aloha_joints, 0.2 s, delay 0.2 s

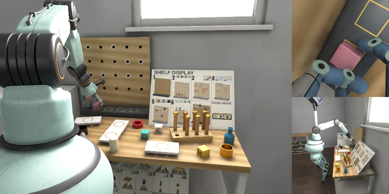R joints -19 62 73 -50 24 -116, 668 159 66, 44 -15 -89, -90 1 -44, 53, tips 0 29 103, 32 19 147, -32 18 147. Torso joints 301. Base. Camera -424 -311 502, 93 15 -33, 15 -99 -2
[-0.324, 1.088, 1.276, -0.867, 0.420, -2.025, 0.37, 0.000, 0.029, 0.103, 0.032, 0.019, 0.147, -0.032, 0.018, 0.147, 0.301, 0.000, 0.000, 0.000]

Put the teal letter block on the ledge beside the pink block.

[-0.339, 1.000, 1.370, -0.882, 0.424, -1.996, 0.38, 0.000, 0.029, 0.102, 0.033, 0.019, 0.148, -0.032, 0.018, 0.147, 0.301, 0.000, 0.000, 0.000]
